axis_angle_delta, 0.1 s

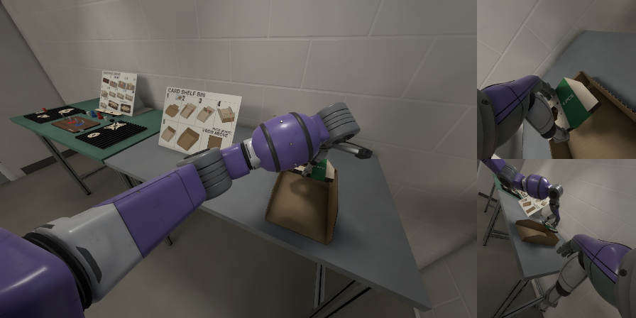R 399 -362 1007, 24 25 -94, 66 66 35, 96, tips 15 -12 123, 22 106 124, 4 107 126, -12 107 122. L 650 13 973, 3 20 -98, -100 5 -2, 78, tips 14 -4 124, 21 -96 125, 4 -96 125, -12 -90 121. Base. Head 26 36. Camera 174 38 1302, 73 35 -59, 44 -90 0

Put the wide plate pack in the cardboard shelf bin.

right position: 0.0 0.0 0.0; thumb: 0.0 0.0 0.0; index: 0.0 0.0 0.0; middle: 0.0 0.0 0.0; ring: 0.0 0.0 0.0
left position: 0.0 0.0 -2.1; rotation: -0.97 -0.23 0.11 0.1; gripper: 6.3; thumb: 0.1 -3.3 -0.4; index: 0.0 2.0 0.1; middle: 0.0 1.1 -0.1; ring: 0.1 0.0 0.0
base: 0.0 0.0 0.0
head: -0.1 0.1
